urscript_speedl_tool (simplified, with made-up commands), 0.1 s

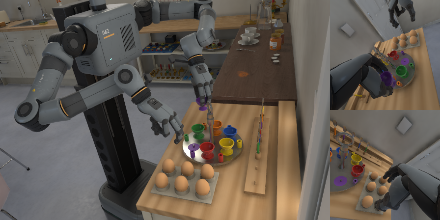R -64 488 689, 0 100 0, 82 0 -58, 67, tips 16 5 123, 27 88 124, 6 89 125, -13 40 66. L 72 505 924, 0 100 0, -29 0 96, 44, tips 17 -16 123, 26 -76 125, 6 -78 124, -13 -42 57. Base. Camera 655, -7 50 86, 99 14 0

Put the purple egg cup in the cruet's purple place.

right: speedl(in_tool([0.000, 0.000, 0.000, 0.00, 0.00, 0.00]), a=5)
right: rq_move(77)
right: set_thumb([0.000, 0.000, 0.000])
right: set_index([0.000, 0.000, 0.000])
right: set_middle([0.000, 0.000, 0.000])
right: set_ring([0.000, 0.000, 0.000])
left: speedl(in_tool([0.183, -0.110, -0.051, -0.01, 0.02, 0.43]), a=5)
left: rq_move(177)
left: set_thumb([0.000, 0.000, 0.000])
left: set_index([0.000, 0.000, 0.000])
left: set_middle([0.000, 0.000, 0.000])
left: set_ring([0.000, 0.000, 0.000])
set_base([0.000, 0.000, 0.00])
